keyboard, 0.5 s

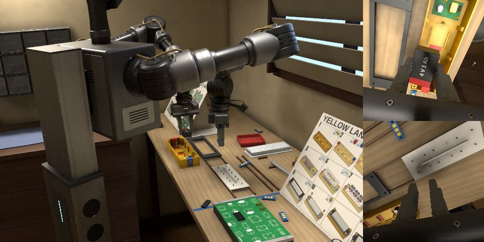R 117 518 1267, 0 100 0, 2 0 -100, 19. L -12 542 1464, 0 100 0, -96 0 -27, 35. Base. Camera 1415, -2 32 95, 100 6 0

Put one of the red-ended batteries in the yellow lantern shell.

L> a9 f37 s28 x35
